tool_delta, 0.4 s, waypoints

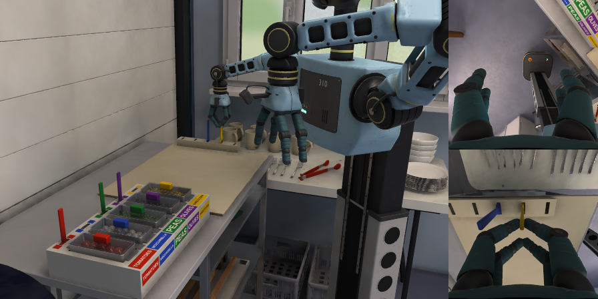R -14 485 1813, 0 100 0, 94 0 -33, 0, tips 18 -10 130, 19 7 130, -19 5 130, -19 -6 129. L 118 280 861, 0 100 0, -36 0 93, 112, tips 19 66 131, 19 -66 131, -19 -66 131, -19 66 131. Base. Camera 619, 0 32 95, 100 -1 0

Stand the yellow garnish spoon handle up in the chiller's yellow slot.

R500500470500500500499t500530481i500459463m500460464r500540465 L500499500500500500500 B500500500
